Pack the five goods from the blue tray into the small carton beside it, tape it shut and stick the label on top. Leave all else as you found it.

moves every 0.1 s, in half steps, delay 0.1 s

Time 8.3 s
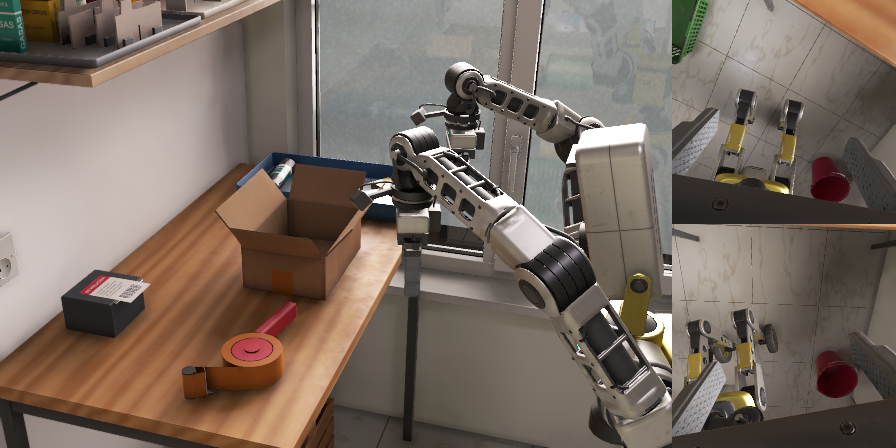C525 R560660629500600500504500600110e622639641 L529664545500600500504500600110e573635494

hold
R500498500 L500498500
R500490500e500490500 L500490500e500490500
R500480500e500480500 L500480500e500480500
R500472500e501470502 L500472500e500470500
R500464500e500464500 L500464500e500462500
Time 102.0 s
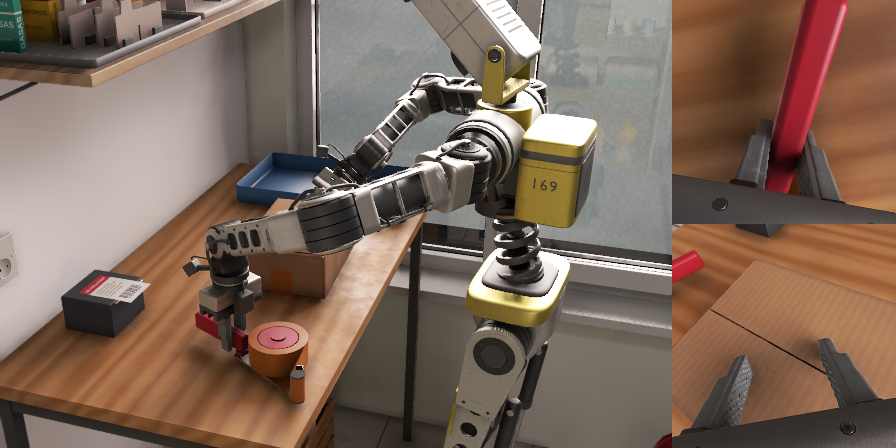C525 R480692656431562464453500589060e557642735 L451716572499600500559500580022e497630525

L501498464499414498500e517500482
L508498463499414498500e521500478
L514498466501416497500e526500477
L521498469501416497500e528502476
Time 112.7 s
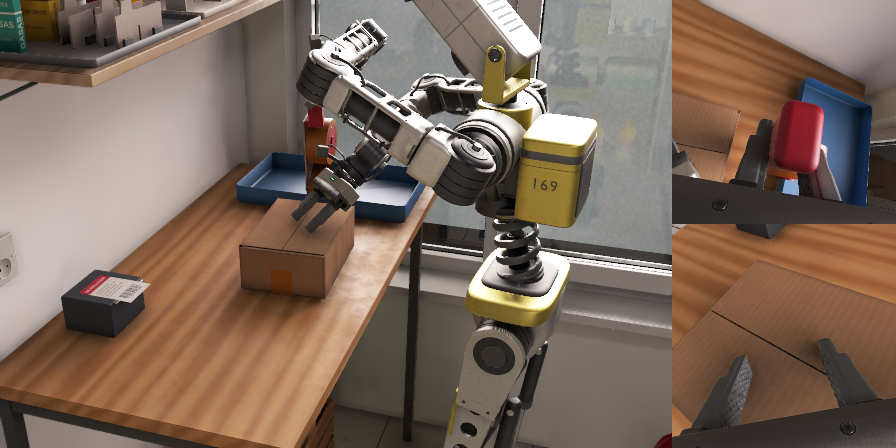C525 R480692656430561463453500588060e557642735 L484639698442574533524477594022e494600611

L496530486
L491512473
L491506473
L492504475500500500500
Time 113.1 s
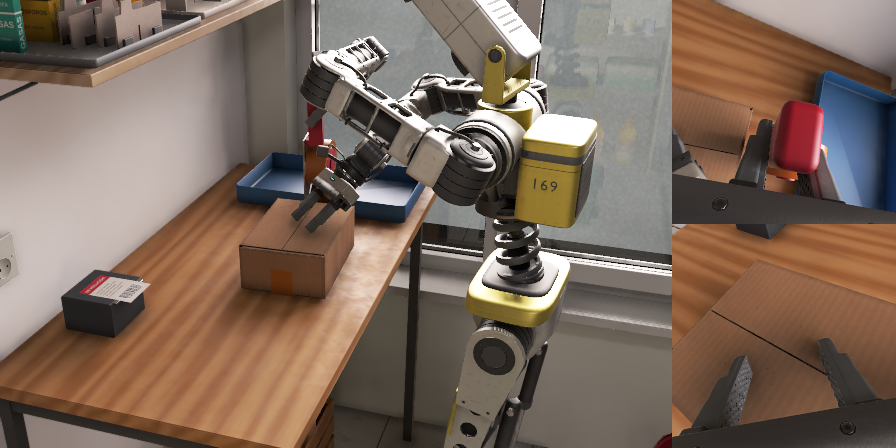C525 R480692656430561463453500588060e557642735 L484648697441576527525485596022e495602613

L493500476
L493488481
L494476487
L496468493
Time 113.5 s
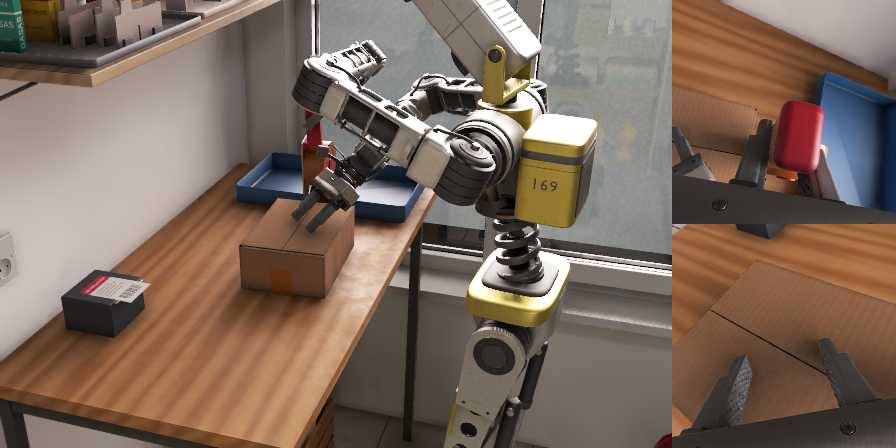C525 R480692656430561463453500588060e557642735 L483647693442575531525481595022e492602608

L496464493
L496464493
L495466491490498503500e516476507
L494468494e517476508
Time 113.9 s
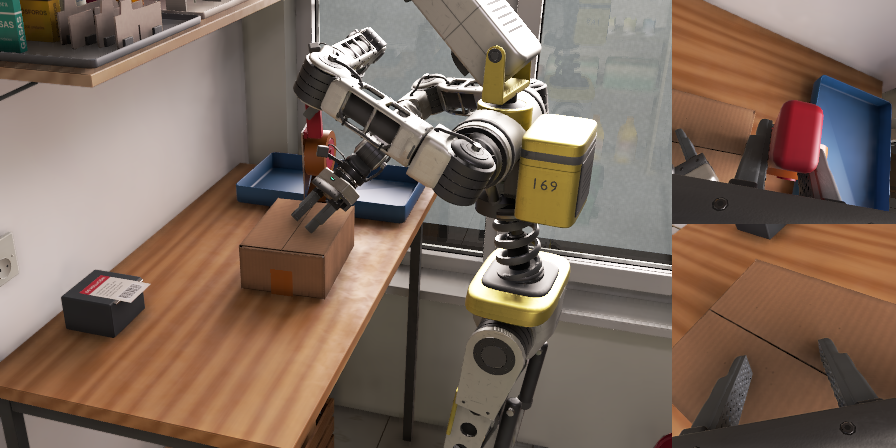C525 R480692656430561463453500588060e557642735 L483640693442575531525481595022e493599608

L495474491
L495486484496500500500
L492494475
L488500470502500499500
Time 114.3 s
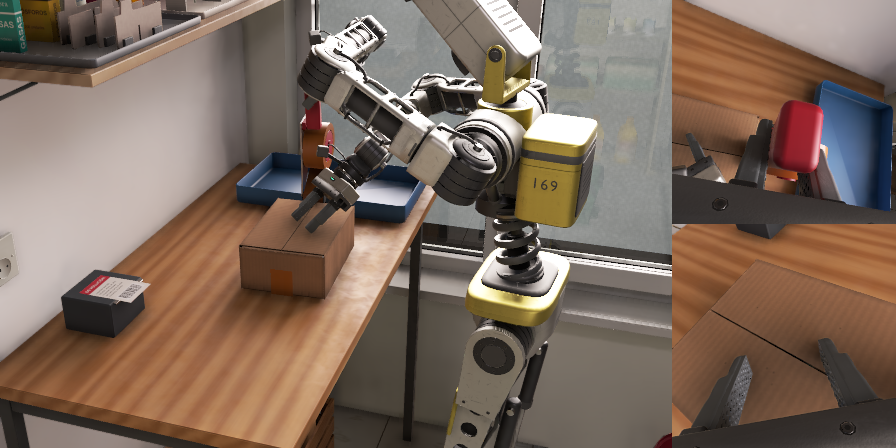C525 R480692656430561463453500588060e557642735 L483635692441576528525484596022e494596607

L488502470
L490502469504500500500
L492502472
L494502483502500499500
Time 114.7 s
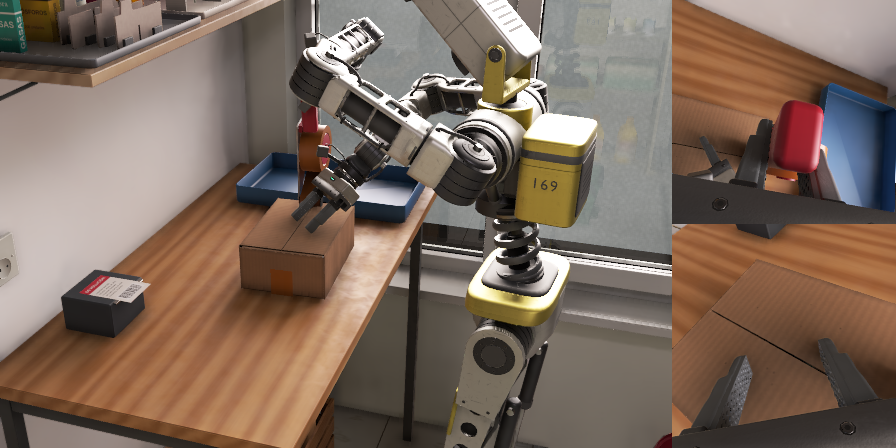C525 R480692656430561463453500588060e557642735 L481635685441575529525483595022e491596600

hold
hold
hold
R505512501503500493495
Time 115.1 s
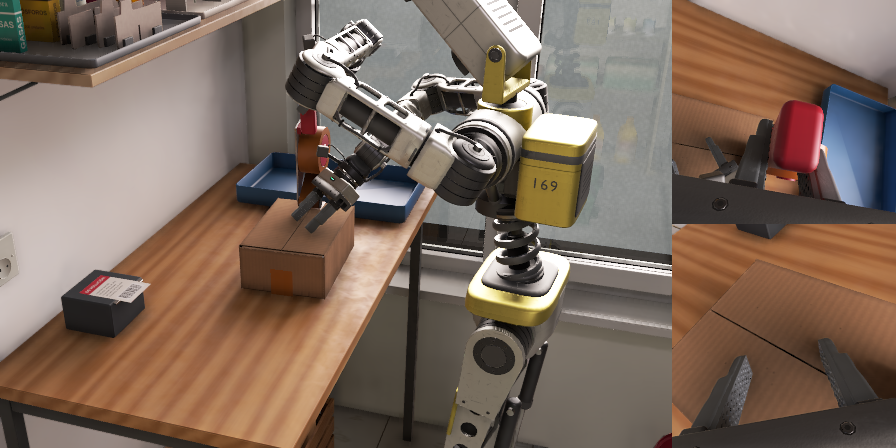C525 R480692656430561463453500588060e557642735 L481635683441575529525482595022e490596598

R512498497503500493463
R532492480503498493500
R554490462502494496481
R556500461502492499500
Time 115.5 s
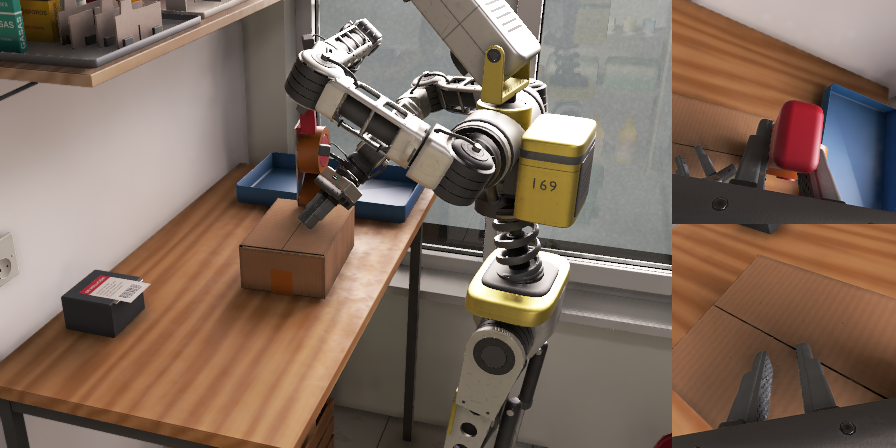C525 R483691655432564464453500588023e557641735 L480635683441576529525482595022e490596598

R542512472500494500500
R522522486 L498502501
R509526495
R504526500
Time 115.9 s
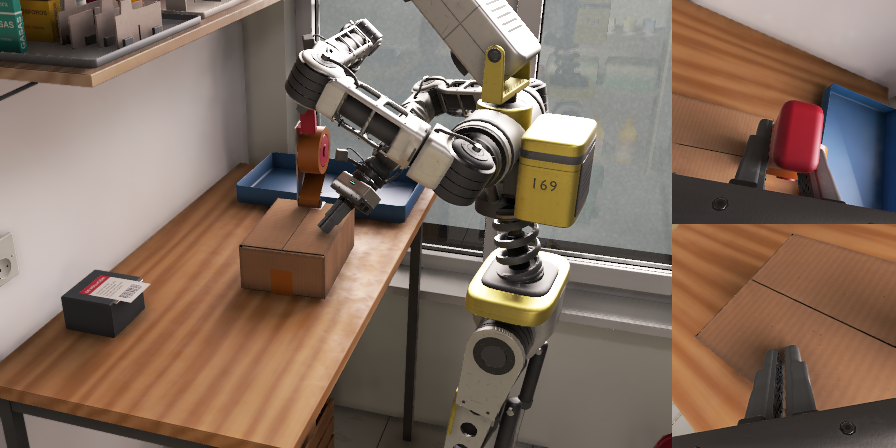C525 R492692648433563461449500586005e557644735 L480635683441575529525482595022e490596598

hold
hold
R499526503
L497502499
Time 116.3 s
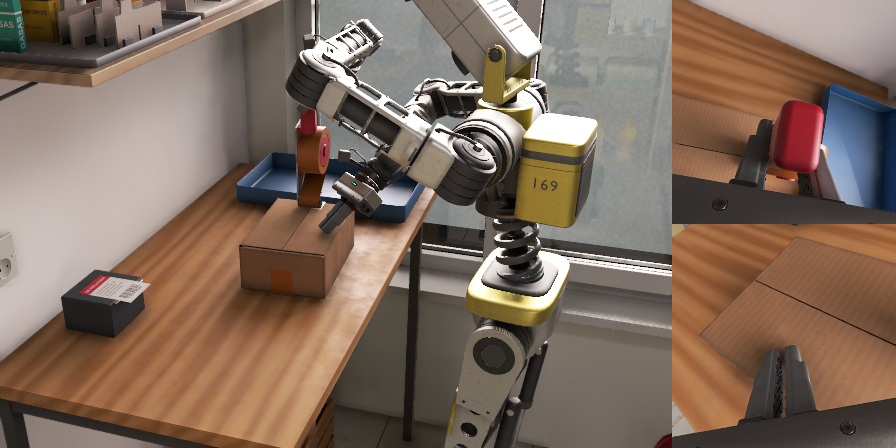C525 R492692648432562460449499586005e558645735 L481635683441575529525482595022e490596598

L493504485503500498500
R502526503 L490506471508500498500
L488508461508500498500e485504453
L486510457506500499500e488502449
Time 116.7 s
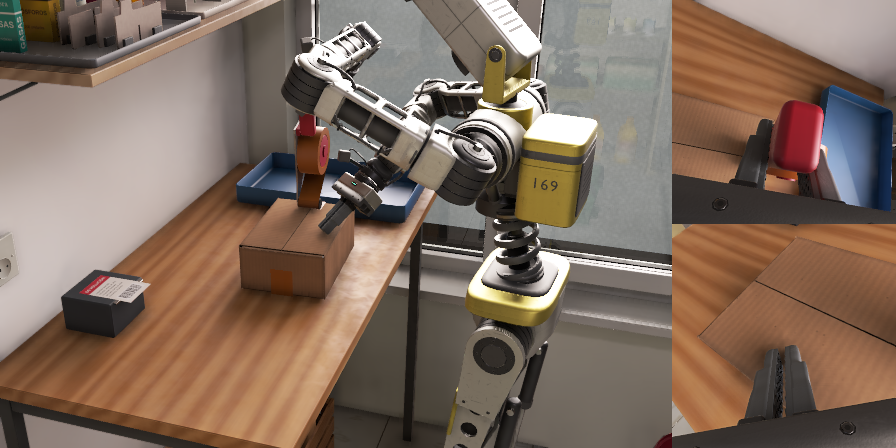C525 R492692648432562460449499586005e558645735 L480635679442574533525477594022e488597594

L486510457505500497500
L486512457505500497500
L486514454506500499500
L486514454504500500500
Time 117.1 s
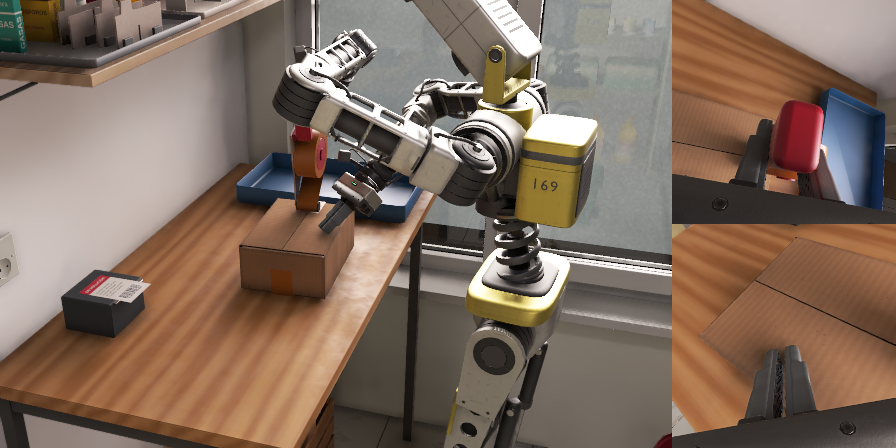C525 R492692648432561460449499586005e558646735 L478636670443573539524470592022e485599582

L485514456503500498500
L485516456502500496500
L485516456503500498500
L486516454502500499500
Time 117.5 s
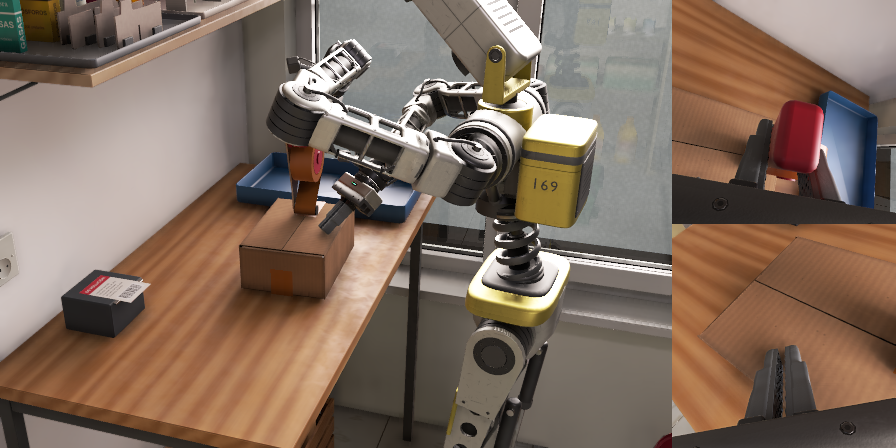C525 R492692648432561460449499586005e558646735 L476637661445571545523462589022e483603569

L486514454502500499500e507510449
L486514457502500499500
L486514457502500499500
L485514456502500499500
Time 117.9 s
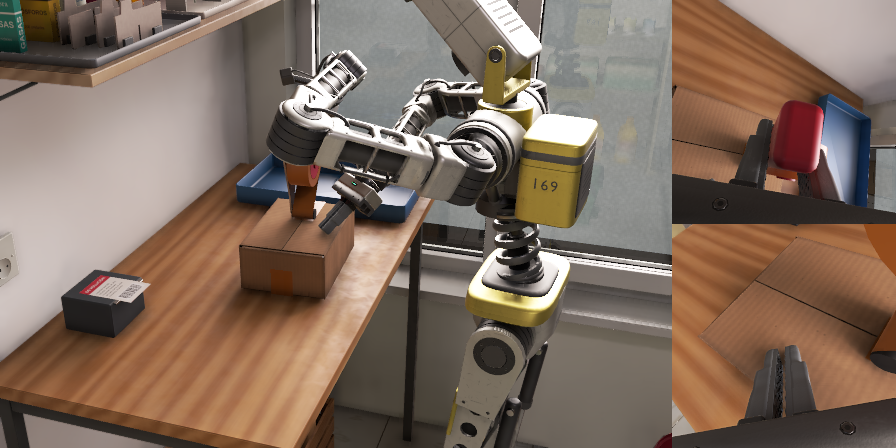C525 R492692648432561460449499586005e558646735 L474638652446568549523456587022e484606557

L486514454502500499500
L485516453503500498500
L486516454503500498500
L484516454503500498500
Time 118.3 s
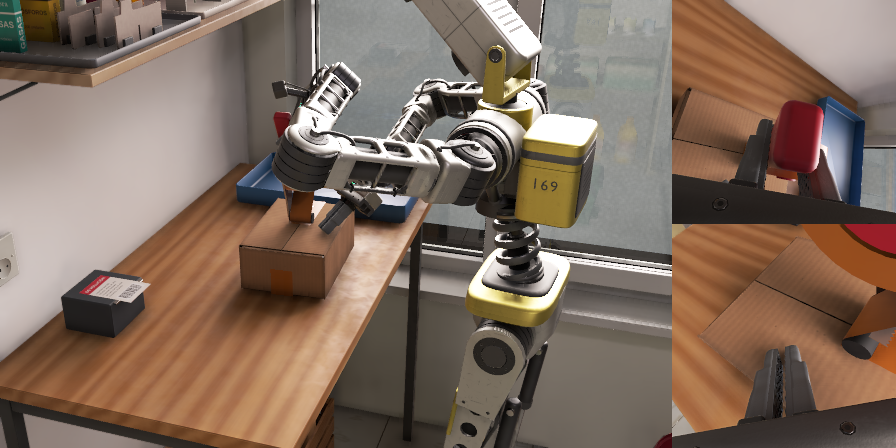C525 R492692648432562460449499586005e558645735 L472639642448566554522449583022e487612544

L484518454504500500500
L484520451504500500500
L483522449503500498500
L483524449503498498500
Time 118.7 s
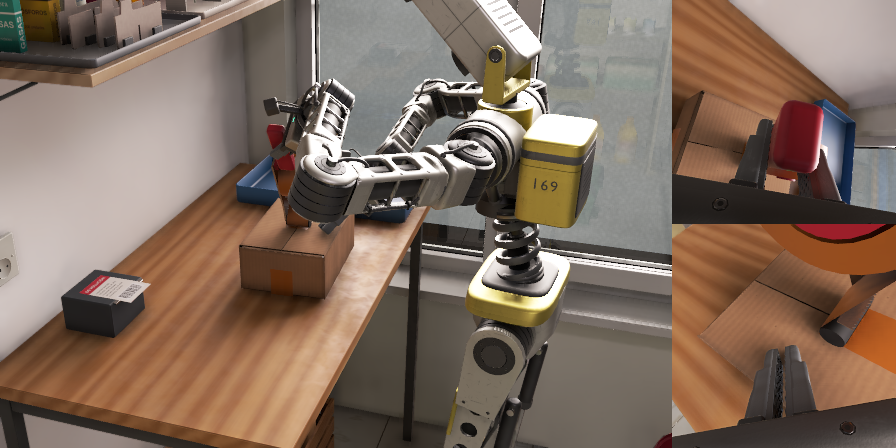C525 R492692648432562460449499586005e558645735 L469641633449562560521442578022e493619530

L483524449503498498500
L483526449503500498500
L483526449503500498500
L482526448503500498500
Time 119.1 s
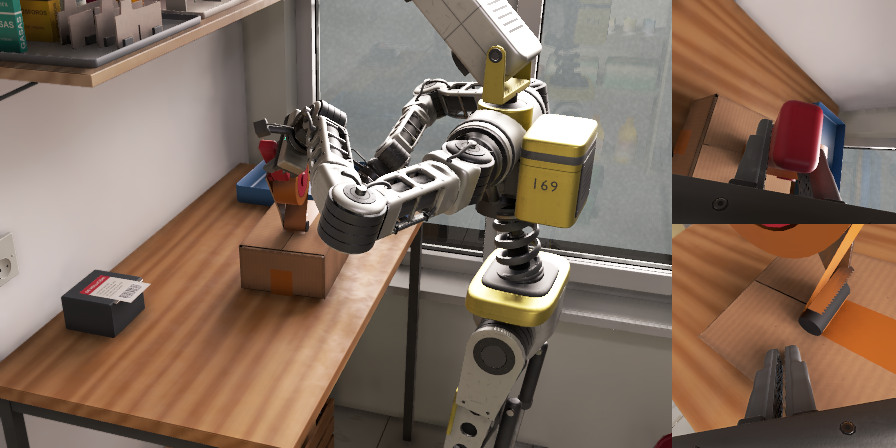C525 R492692648432562460449499586005e558645735 L466644622450557566519433572022e504625518

L482526448502500499500
L482526448502500499500
L483526449502500499500
L483526449502500499500
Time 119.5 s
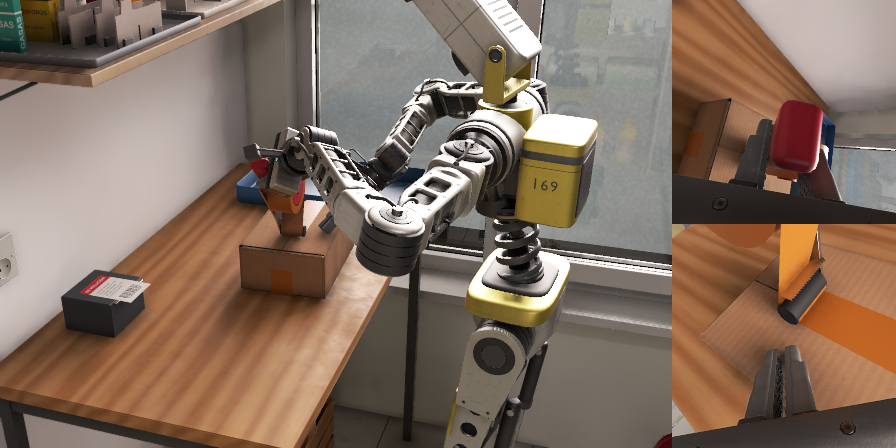C525 R492692648432562460449499586005e558645735 L464648612452552571517426566022e518630509

L483526449502500499500
L482526448502500499500e547516485
L482524448503500498500
L482524448503500498500
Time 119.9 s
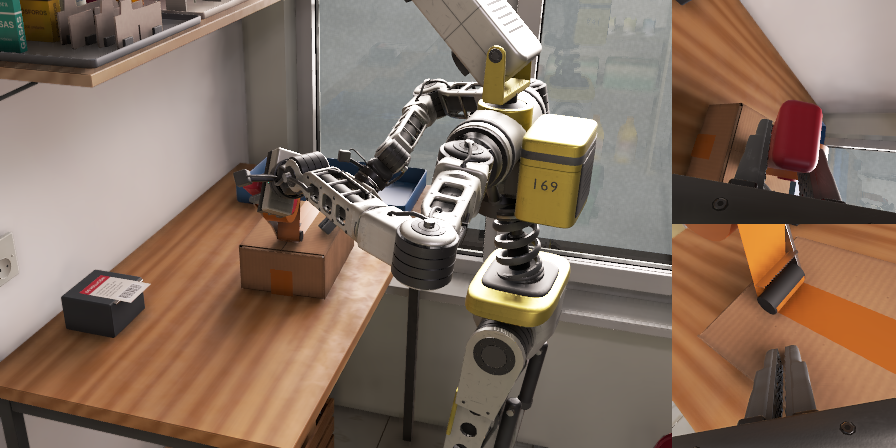C525 R492692648432561460449499586005e558646735 L461651602453546575516421559022e529632504

L482522448503498498500
L482522448503498498500
L483518452502500499500
L485514456502500499500
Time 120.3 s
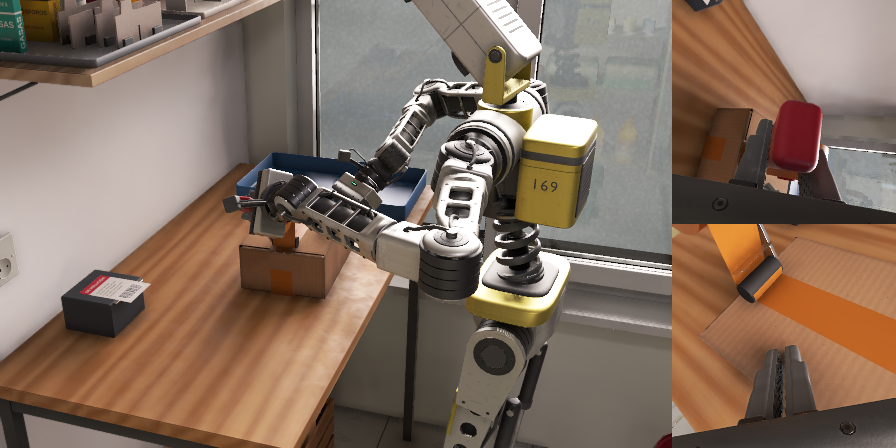C525 R492692648432562460449499586005e558646735 L458655591454541579513416552022e538635502

L487508463
L490504471
L495508491
L497510507504500500500
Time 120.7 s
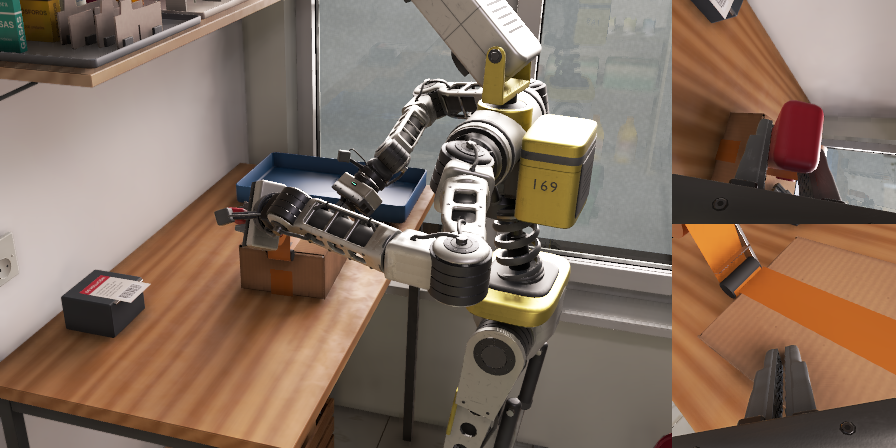C525 R492692648432562460449499586005e558646735 L456657584454543578514417554022e542637502

L500512516507500500500
L502512515509500499500
L504516514510500497500
L503520512
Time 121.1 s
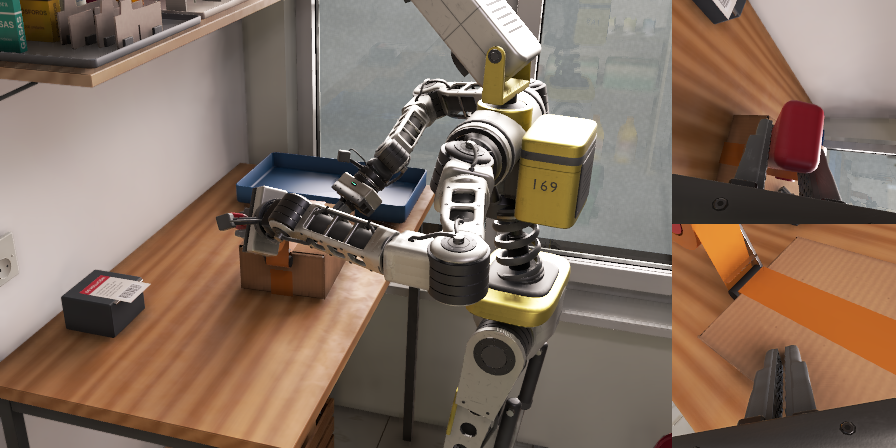C525 R492692648432562460449499586005e558645735 L456660585453542577515417554022e541637502

L503524512
L503520512510502497500
L503508517503502498500e492506502
L505492523497502499500e488498503
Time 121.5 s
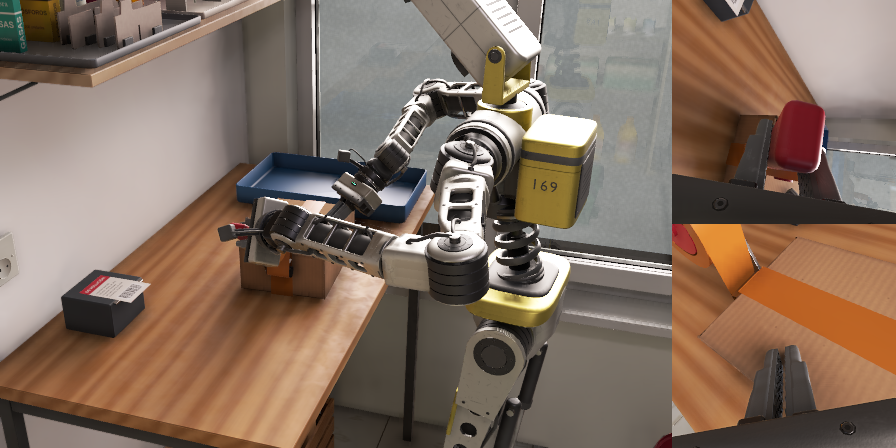C525 R492692648432562460449499586005e558645735 L457665586453543577514418555022e541637502

L507480531489502502500
L508474537485500502500
L510472539485500502500
L507470538486502504500
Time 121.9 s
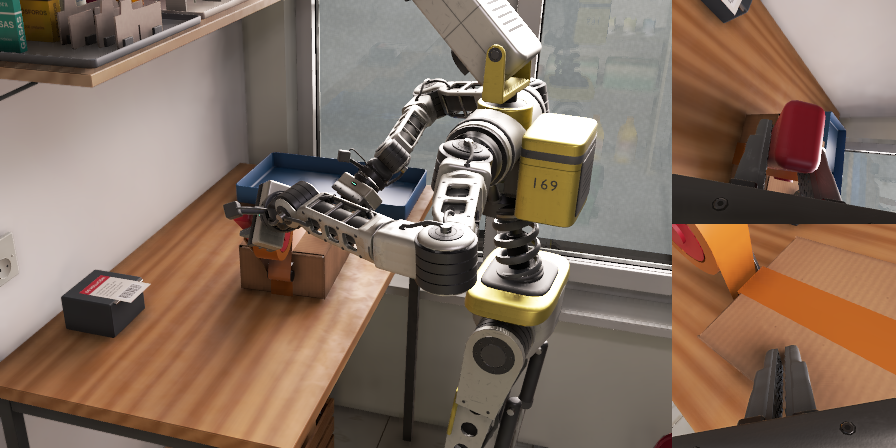C525 R492692648432562460449499586005e558645735 L458662592452552570516426566022e537633502

L508472537487502506500
L507476535489500505500
L505478532490500503500
L505482527494502501500
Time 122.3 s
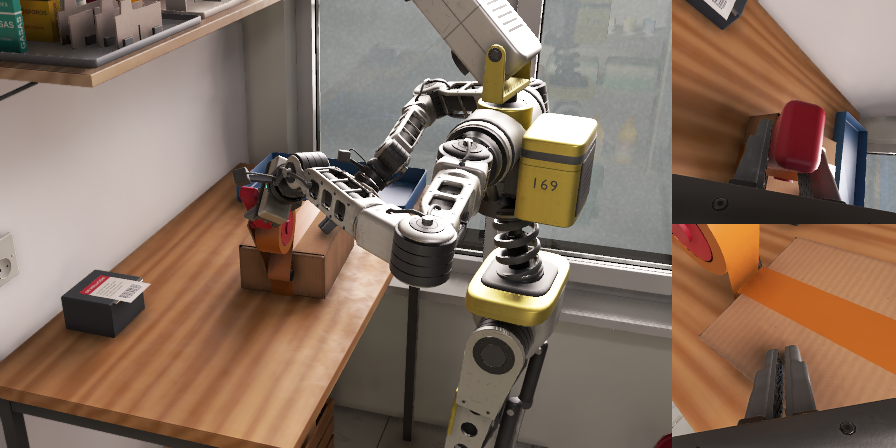C525 R492692648432562460449499586005e558645735 L460657598449560562519437576022e529631504

L501490518500500500500
L501496509
hold
hold
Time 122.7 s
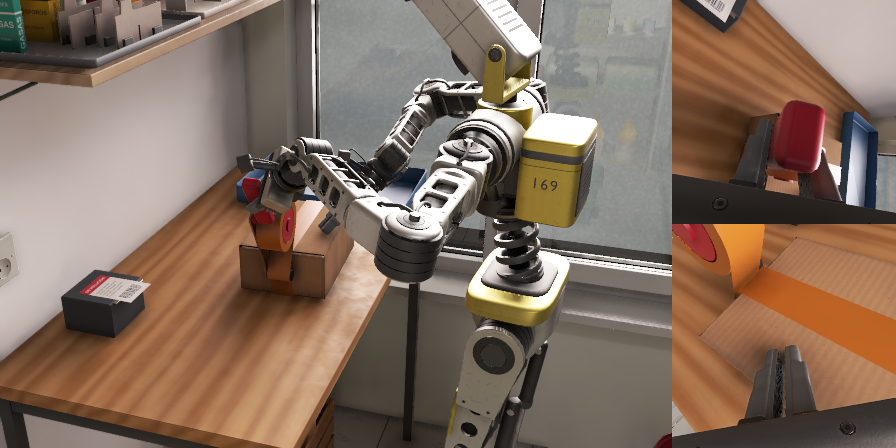C525 R492692648432562460449499586005e558645735 L460655600449562559519442579022e524630506

R502504503 L492498486511502498500
R500480507502504492500 L486500466517502497500
R493460519503512489500 L480504444517498494500
R489452532502524485500 L483508433515496491500
